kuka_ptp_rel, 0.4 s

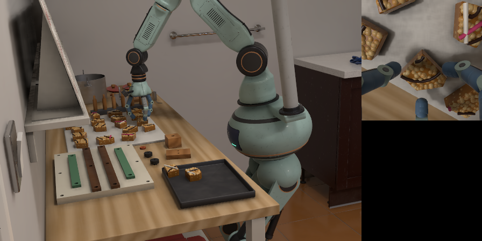R joints 22 27 112 5 34 52, 408 -175 901, 0 0 -100, 20 -98 0, 58, tips 0 -37 146, 32 19 147, -32 18 147. Torso joints 284. Base. Camera 566 1704 1418, -16 -95 -28, -98 19 -6

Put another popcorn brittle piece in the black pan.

PTP_REL {A1 -0.15, A2 2.02, A3 -0.02, A4 -0.05, A5 -1.93, A6 -0.05}
GRIP(58.8)
